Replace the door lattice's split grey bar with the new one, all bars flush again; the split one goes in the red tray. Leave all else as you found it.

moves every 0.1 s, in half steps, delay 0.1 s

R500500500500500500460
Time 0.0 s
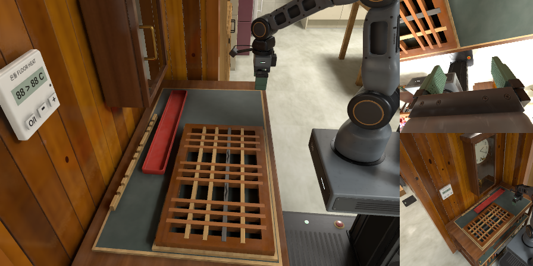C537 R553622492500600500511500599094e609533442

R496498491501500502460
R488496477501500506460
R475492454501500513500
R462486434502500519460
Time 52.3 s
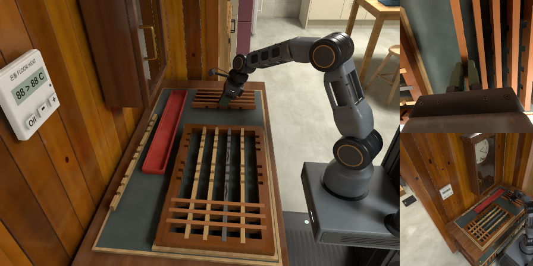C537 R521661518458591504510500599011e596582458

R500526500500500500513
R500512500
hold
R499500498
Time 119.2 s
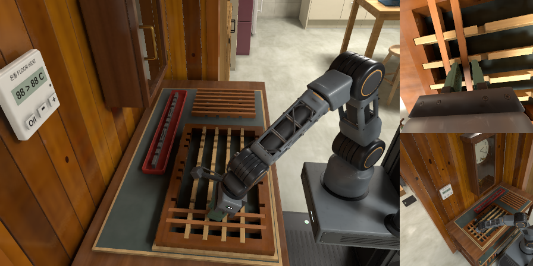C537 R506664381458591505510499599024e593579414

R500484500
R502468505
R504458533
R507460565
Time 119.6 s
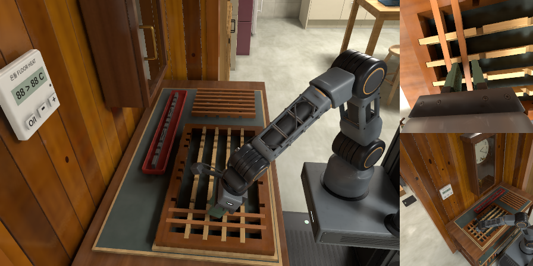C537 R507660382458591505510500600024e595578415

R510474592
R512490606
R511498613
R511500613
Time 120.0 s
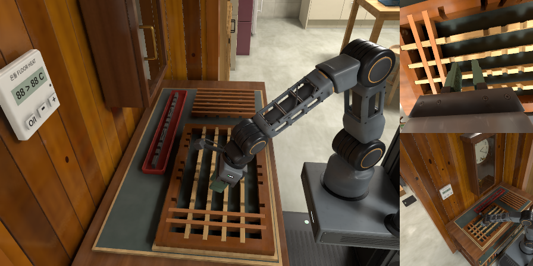C537 R509655402458591504510500600024e602575423

R512500613
R512500613
R511498613
R512500613
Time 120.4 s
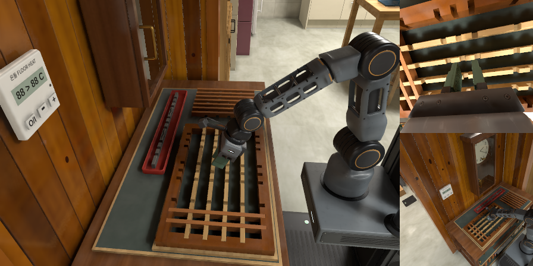C537 R511655426458591504510500600024e608573429

R511500613
R512500613
R511500613
R511500613
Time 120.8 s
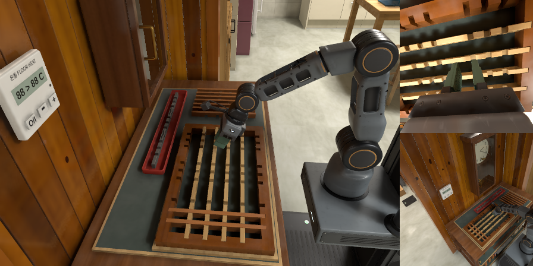C537 R514655450458591504510500600024e610572432

R511502613
R511500613
R511500615
R511500615
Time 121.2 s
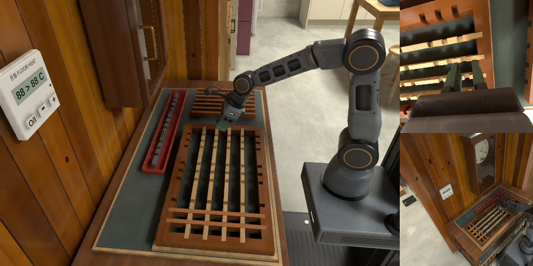C537 R516655474458591504510500600024e607573437

R512502611
R512502611
R510508607502502499500
R509514594
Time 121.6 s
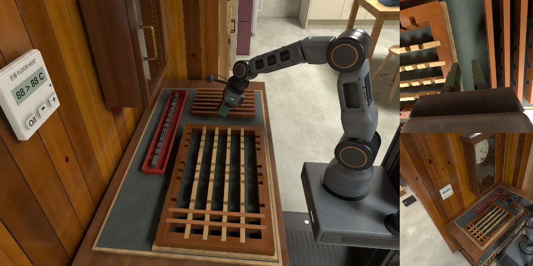C537 R519655498458591504510500599024e602576446

R507522565
R504524538
R500518515
hold
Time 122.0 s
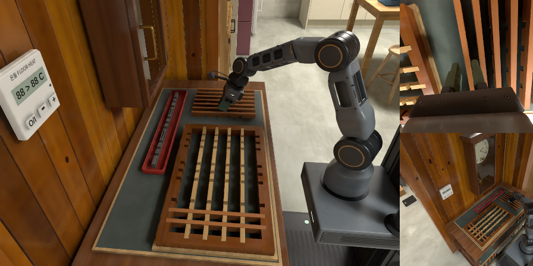C537 R520660510458591505511499599024e597579454

hold
hold
R502510499
R502522499500498500500
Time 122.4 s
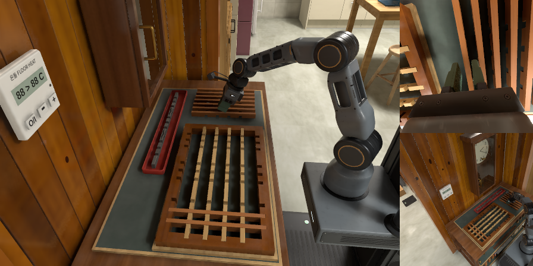C537 R520660510458591505511499599024e597580454

R500528500
R500526500
R500516500
hold
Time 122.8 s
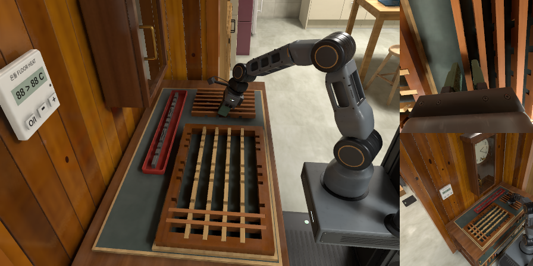C537 R520666510458591505510499600024e596581456

R500500500
R500500500500500500476
hold
hold
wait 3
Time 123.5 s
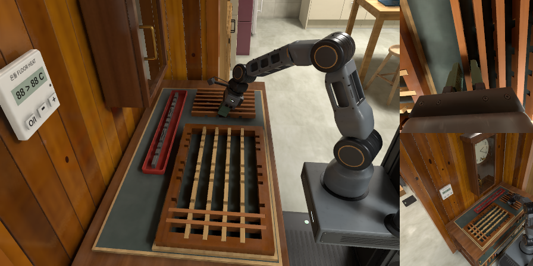C537 R520666510458591505510499600015e595581456

hold
hold
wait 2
R500484500
R500468500
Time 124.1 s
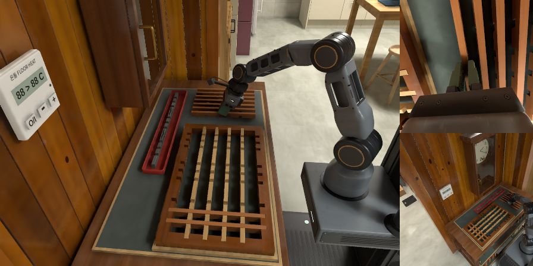C537 R520666510458591505510499600011e595581456

R500458500
R499462498
R499476498
hold
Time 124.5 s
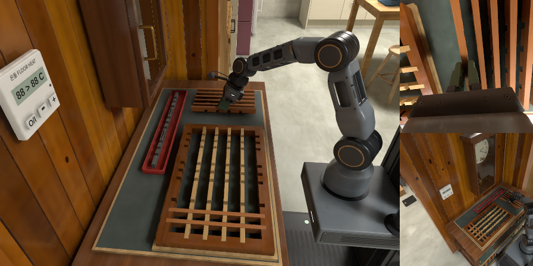C537 R520659510458591505510499600011e598579454

R500500500
hold
R502498499
R500490491
R498480475
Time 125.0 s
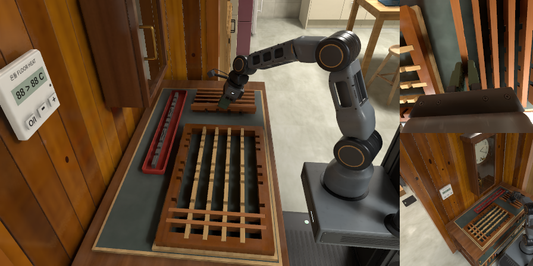C537 R520657510458591505510499600011e598579453

R493478444
R491482414
R489490396
R489496391
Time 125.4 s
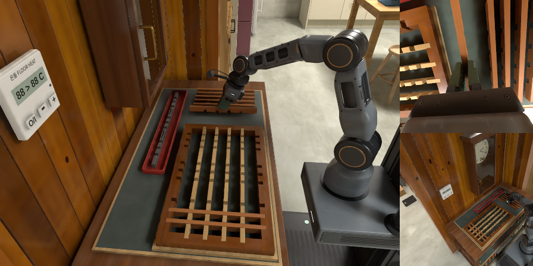C537 R519654499458591505510499599011e601576447

R488502389
R488500389
R488500389
R488500389
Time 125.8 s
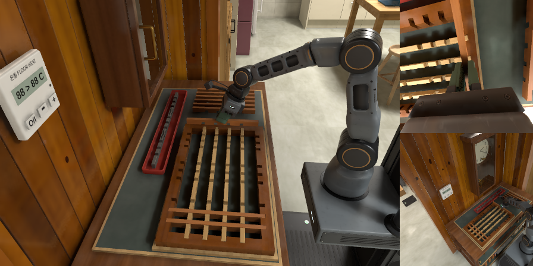C537 R517653476458591505510499599011e607573438

R487500392
R489500391
R488500389
R488500387
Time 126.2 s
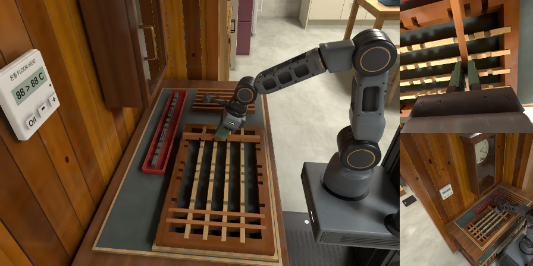C537 R514653452458591505510499599011e610572433

R488500389
R488498389
R487500390
R487500390
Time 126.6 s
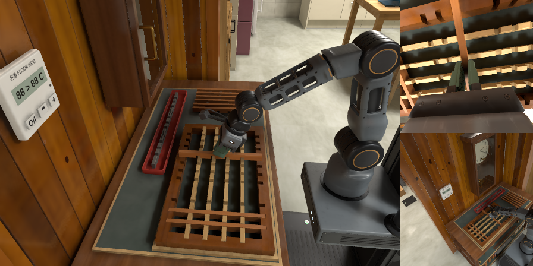C537 R511653426458591505510499599011e609573429

R488500389
R489500391
R487504396
R488510409
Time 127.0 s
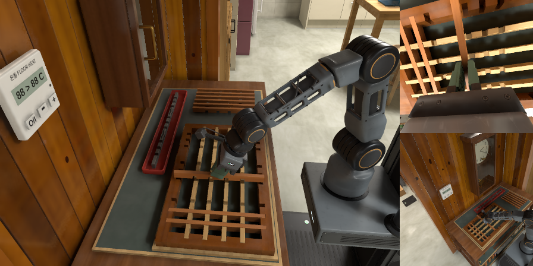C537 R509653405458591505510499599011e605574425

R493516435
R496520460
R497514484
hold
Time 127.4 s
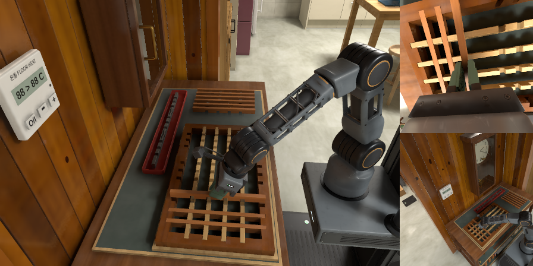C537 R508656391458591505510499599011e599576420

hold
R501500502500502500500
hold
hold
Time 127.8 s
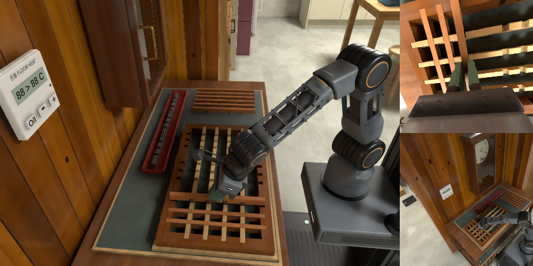C537 R507657390458591505510499599011e599576419

R501502502
R503506501
R503514501
R500520500
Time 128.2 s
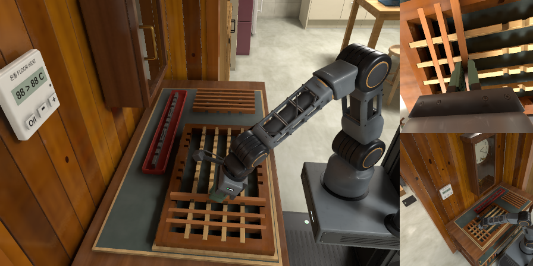C537 R508658390458591505511499599011e599576419

R498522501
R498522501
R500520500
R500520500
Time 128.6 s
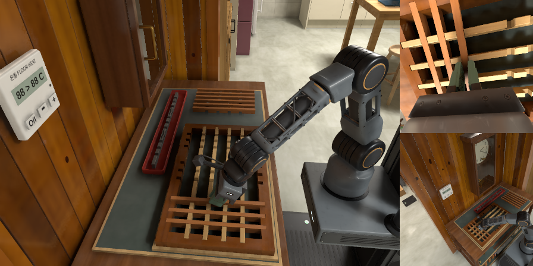C537 R508663390458591505511499599011e597577418

R500520500
R498518501
hold
hold
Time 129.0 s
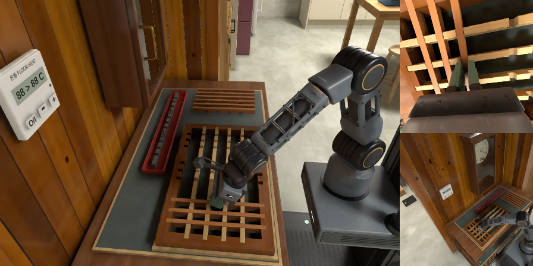C537 R508664390458591505511499599011e596577418

R500508500
R500500500500500500513
R500498500
hold
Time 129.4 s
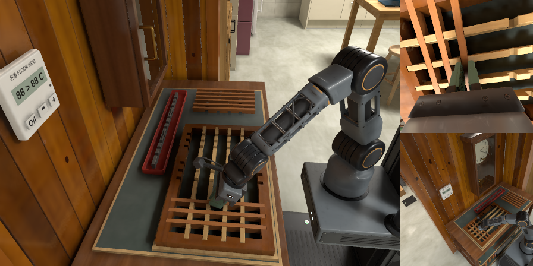C537 R508664390458591505511499599011e596577418

hold
R500500500
hold
hold
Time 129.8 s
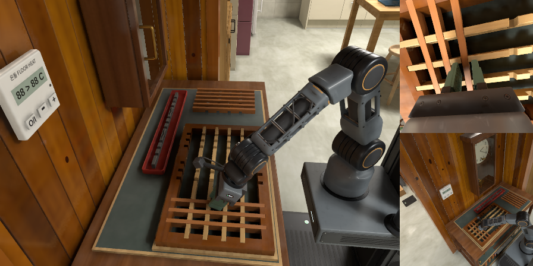C537 R508664390458591505511499599024e596577418

hold
R500484500
R501468506
R504460533
R507462565
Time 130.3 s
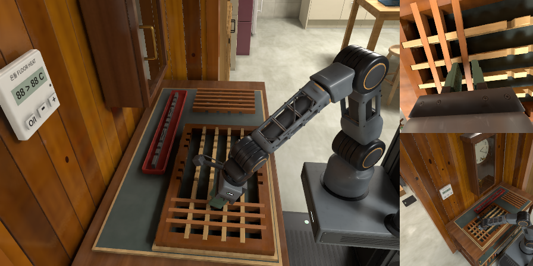C537 R508661391458591505510499599024e597576419

R510474592
R511488604
R512498611
R512500613
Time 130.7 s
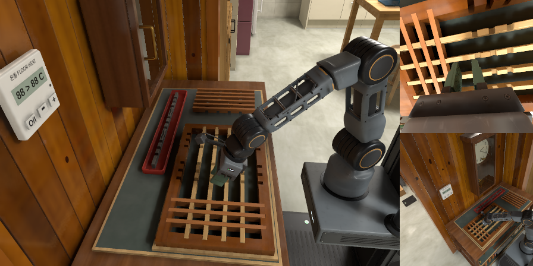C537 R509655408458591505510500599024e605574425

R511500615
R511500613
R511500613
R512500611
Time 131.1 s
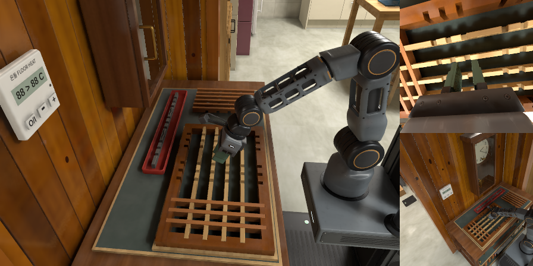C537 R512655432458591505510500599024e609573430

R512500613
R511500615
R511500613
R511500613
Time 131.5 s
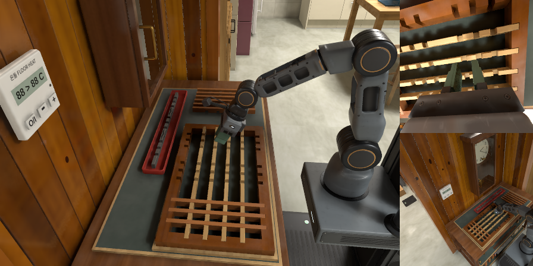C537 R515655456458590504510500599024e609573434

R511500613
R511502613
R512500613
R512500613
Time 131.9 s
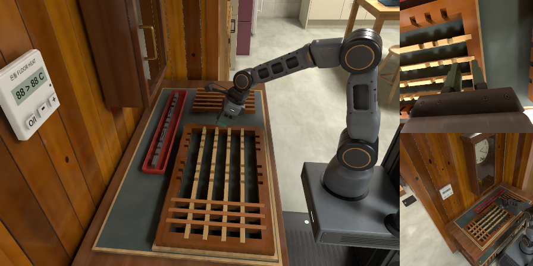C537 R517655479458591504510500599024e605574440

R512500611
R510502612
R509508605
R509514594502500499500
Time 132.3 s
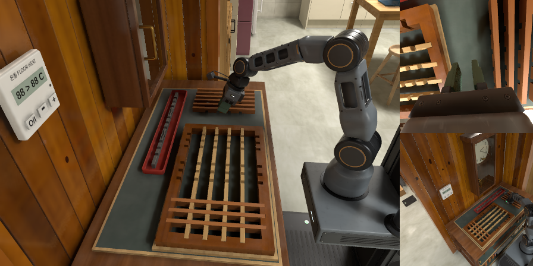C537 R520655503458591504510500599024e600577450

R507522565
R503524536
R502518514
hold
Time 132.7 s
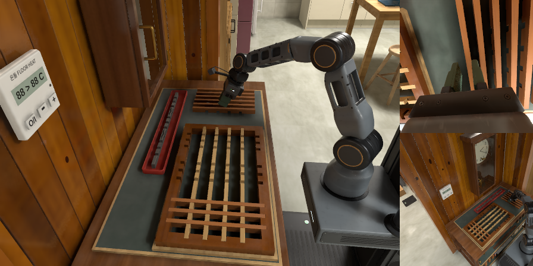C537 R521659518458591505510499599024e596582458

hold
hold
R500510500
R500522500
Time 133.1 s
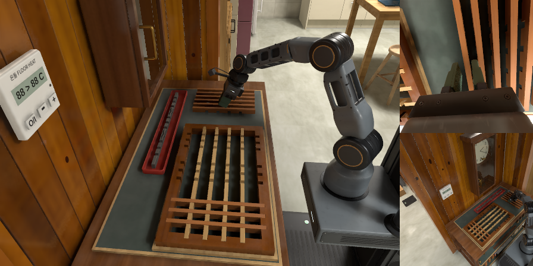C537 R521660518458591505510499599024e596582459

R500528500
R499524498
R500516500
hold
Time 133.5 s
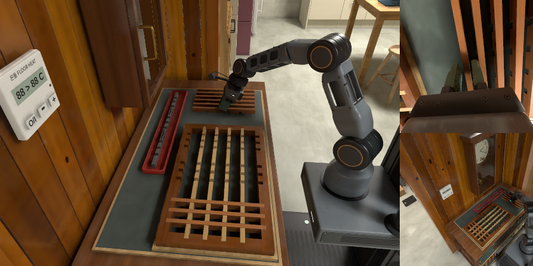C537 R521665518458591505510499599024e594583460

R500500500
R500500500499500498476
hold
R500500500500500500500
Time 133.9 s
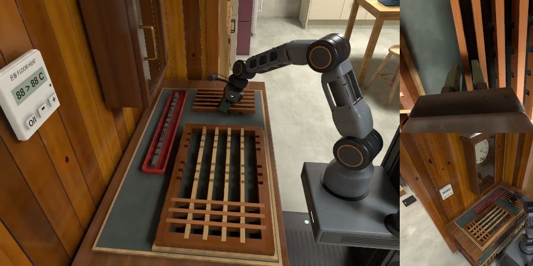C537 R521666518459591505510499599024e594583460

hold
hold
hold
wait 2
R500484500
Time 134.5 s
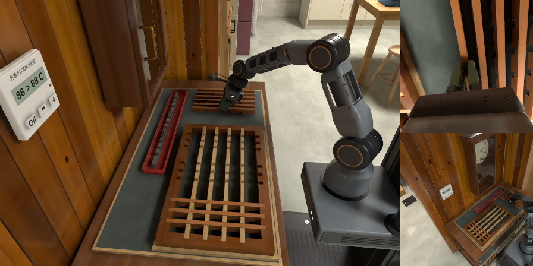C537 R521666518459591505510499599011e594583460

R500468500
R500458500
R500462500
R500476500
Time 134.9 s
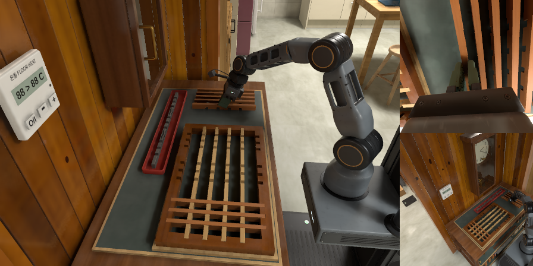C537 R521661518459591505510499599011e595582459

hold
R498500501
hold
R499498498
R500488489
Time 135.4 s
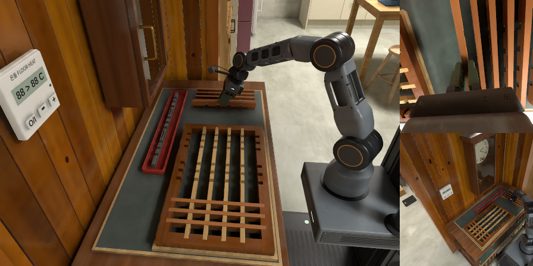C537 R521657518459591505510499599011e596581458

R498478475
R496478445
R492484416
R490492397
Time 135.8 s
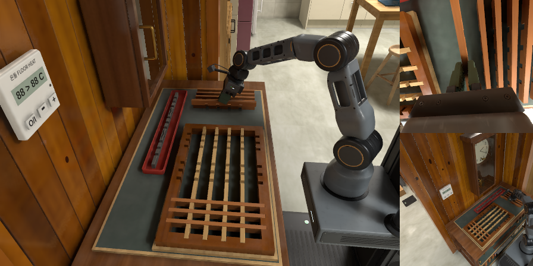C537 R521654513459591505510499599011e598579454

R489496391
R489500391
R489500391
R488500389
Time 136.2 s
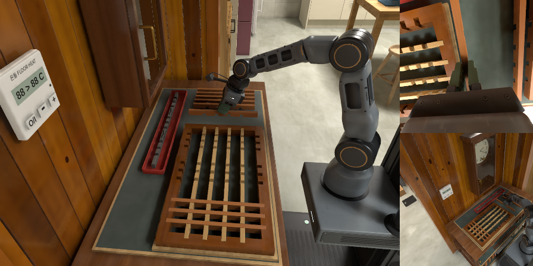C537 R518653490459591505511499599011e603575443

R488500389
R489500391
R489500391
R489500391
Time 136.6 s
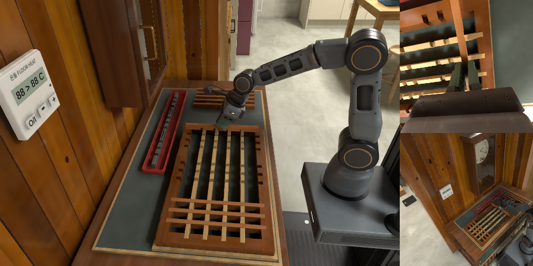C537 R516653467458591506511499599011e609573436

R489500391
R489500391
R487500392
R487500392
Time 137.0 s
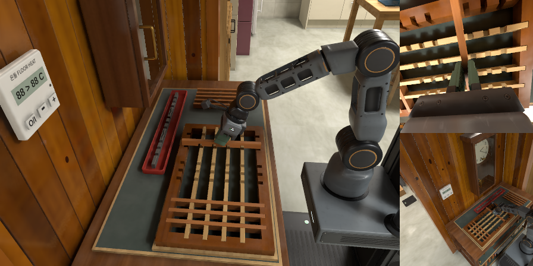C537 R514653444458591506511499599011e611572432

R488500394
R489504400
R491510410
R493516433
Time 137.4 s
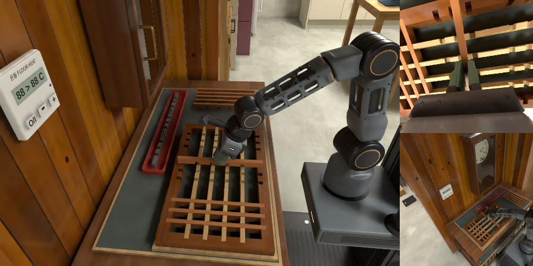C537 R511653422458591505511499599011e608573428

R496520460
R497514484
hold
hold
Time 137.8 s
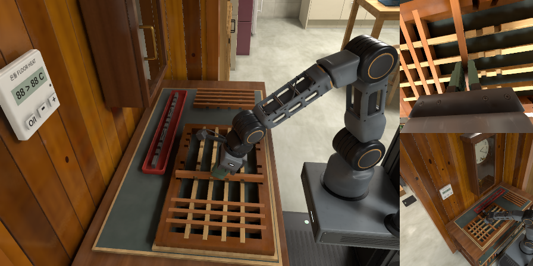C537 R510657411459591505510499599011e605574426

hold
hold
R501502502
R501506502
R501514502
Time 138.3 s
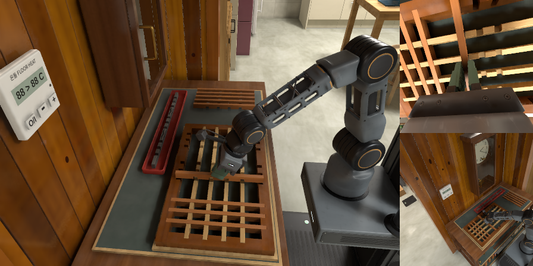C537 R510657412458591505510499599011e605574426

R500520500
R498522501
R498526501
R498530501
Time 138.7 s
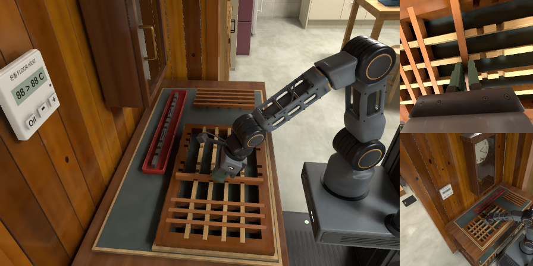C537 R510660412458591505510500599011e603574426

R498530501
R498528501
R498526501
R499524503
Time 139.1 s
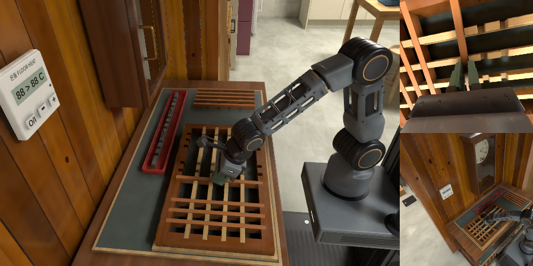C537 R510664412459591505510499599011e602574425

hold
hold
R498508501
R500500500500500500513
R500498500
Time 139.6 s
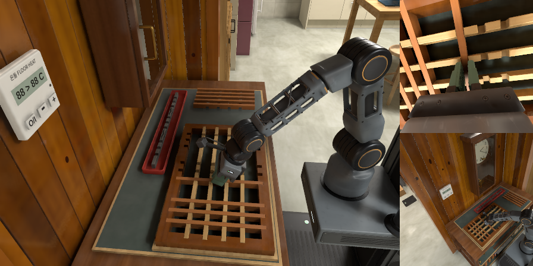C537 R510664412458591505510500599011e601575425

hold
hold
R500500500
hold
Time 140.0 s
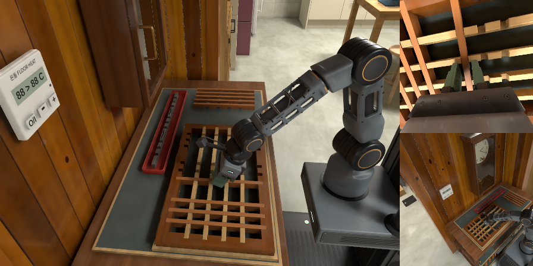C537 R510664412458591505510500599024e601574425

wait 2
R500484500
R501470506
R504460533
R507462565
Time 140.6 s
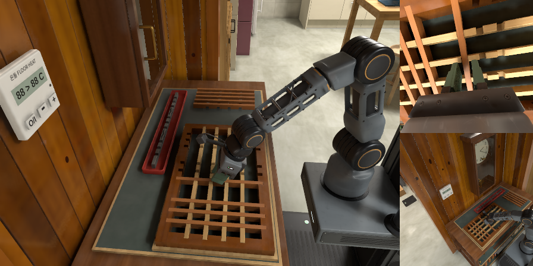C537 R510660413458591505510500599024e603574426

R509472590
R510488603
R511498609
R511500613
